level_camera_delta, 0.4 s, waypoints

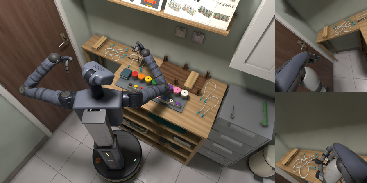R -66 1098 1254, -73 58 36, 44 0 90, 2, tips 18 34 106, 18 57 108, 7 45 63, -10 43 56, -22 42 50. L -578 1055 1010, 0 100 0, 0 0 -100, 96, tips 15 12 123, 21 -106 124, 4 -106 125, -13 -107 122, -28 -104 102. Base. Camera 2204, -2 81 58, 100 3 0

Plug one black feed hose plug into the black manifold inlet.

R518465430500495501498t502516491i503484491m500499501r500500500l501499501 L500500500500500500500
